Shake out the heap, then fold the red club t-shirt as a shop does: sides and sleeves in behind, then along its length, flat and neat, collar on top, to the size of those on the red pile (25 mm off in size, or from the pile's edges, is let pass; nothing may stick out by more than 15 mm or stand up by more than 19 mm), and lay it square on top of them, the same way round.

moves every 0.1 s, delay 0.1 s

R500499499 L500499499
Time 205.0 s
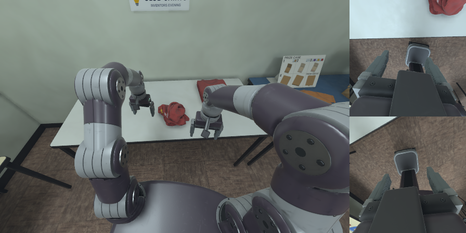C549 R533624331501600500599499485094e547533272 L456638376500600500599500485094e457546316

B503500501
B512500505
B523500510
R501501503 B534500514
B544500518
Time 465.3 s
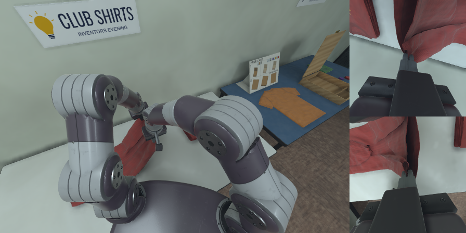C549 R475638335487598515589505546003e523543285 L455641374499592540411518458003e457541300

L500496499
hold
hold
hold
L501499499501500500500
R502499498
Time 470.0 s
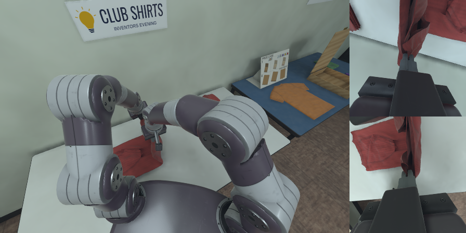C549 R476638335486598515589506546003e524543285 L455641374499591541411518458003e457541300

R506499503 L506499503 B496505500
R507499503 L508499503 B495506500
R509499502 L510498502 B495508500
R510499503 L510498502 B494508500
R510499504 L510499504 B494509500
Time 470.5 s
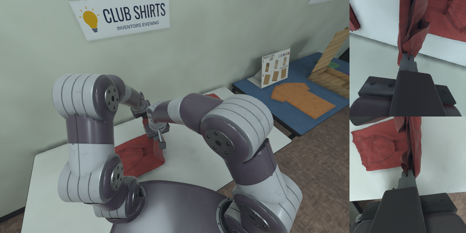C549 R479638337486598515589506546003e525542285 L459641376499591541411518458003e458541301

R511499504 L511499505 B493510500
R512499505 L512499505 B493511500
R512499505 L513499505 B492511500
R513499505 L514498505 B492511500
R514499506 L514499505 B491512500
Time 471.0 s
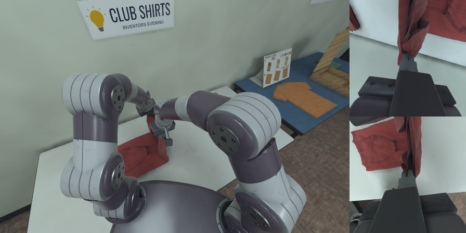C549 R486638340486598515589506546003e528542286 L466641379499591541411518458003e461542303

R515499506 L515499506 B491513500
R515500506 L514499507 B491513499
R514500507 L514499506 B491513499
R515499507 L516499506 B490514500
R515499506 L516498506 B490513500
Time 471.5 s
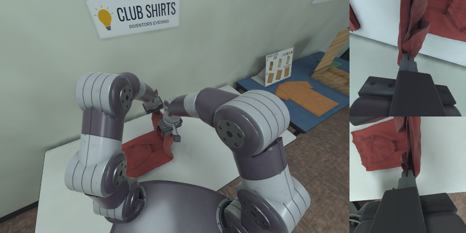C549 R494638345486598515589506546003e531541287 L473641383499591541411518458003e464544307

R515499506 L515499506 B490513500
R516499507 L516499506 B491514500
R515499507 L515499506 B491514500
R513499507 L514499507 B491513500
R514499506 L514499506 B491513500
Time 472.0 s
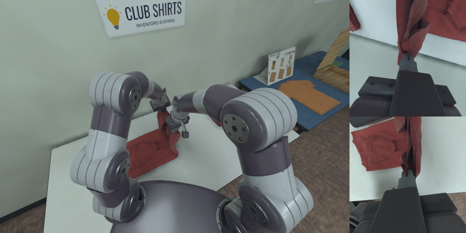C549 R502638349486598515589506546003e535541289 L481641388499591541411518458003e468547310

R515499505 L514498505 B491512500
R514499505 L514499505 B491512500
R513499505 L513499505 B492511500
R511499505 L512499505 B493511499
R511499505 L511500505 B493510500
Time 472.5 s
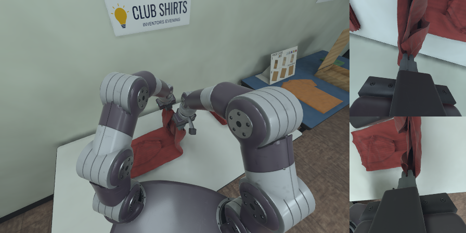C549 R509638353486598515589506546003e537542291 L489641391499591541411518458003e472549313

R510499505 L510499504 B493509500
R510499504 L510499503 B494509500
R509499502 L509498503 B494508500
R507499503 L507499503 B495507500
R506499502 L507499502 B496506500
